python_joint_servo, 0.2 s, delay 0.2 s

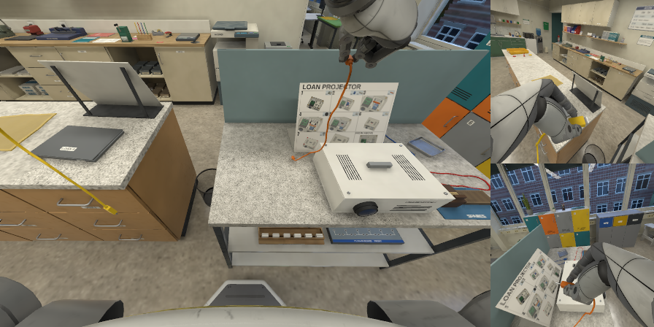R joints 149 58 -114 112 -81 106 -2, 505 -211 1313, 66 -14 -74, -21 -98 -1, 1, tips 16 36 134, 18 58 136, 7 48 68, -11 47 60. L joints 131 105 -73 113 -93 103 -71, 450 387 1421, 61 -28 -75, -41 -91 0, 8, tips 15 -31 134, 18 -61 136, 7 -48 68, -11 -47 60. Torso joints 714. Base. Head 0 48. Camera 133 1 1411, 67 0 -74, 0 -100 0
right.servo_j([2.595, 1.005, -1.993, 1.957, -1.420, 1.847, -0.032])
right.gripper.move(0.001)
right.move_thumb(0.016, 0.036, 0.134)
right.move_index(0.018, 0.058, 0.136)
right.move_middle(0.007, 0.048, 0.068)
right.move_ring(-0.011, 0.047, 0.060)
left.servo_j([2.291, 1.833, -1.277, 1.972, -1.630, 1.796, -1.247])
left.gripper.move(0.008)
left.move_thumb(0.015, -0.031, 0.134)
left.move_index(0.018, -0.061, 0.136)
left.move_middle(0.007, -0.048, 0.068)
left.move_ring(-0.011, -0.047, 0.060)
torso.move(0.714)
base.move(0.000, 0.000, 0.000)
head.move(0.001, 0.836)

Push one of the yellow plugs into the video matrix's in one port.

right.servo_j([2.759, 1.137, -1.891, 1.944, -1.391, 1.911, -0.324])
right.gripper.move(0.000)
right.move_thumb(0.020, 0.068, 0.120)
right.move_index(0.024, 0.027, 0.119)
right.move_middle(0.007, 0.048, 0.067)
left.servo_j([2.290, 1.831, -1.278, 1.968, -1.632, 1.796, -1.249])
left.gripper.move(0.000)
left.move_thumb(0.021, -0.047, 0.130)
left.move_index(0.020, -0.045, 0.130)
left.move_middle(0.007, -0.049, 0.067)
head.move(0.001, 0.833)
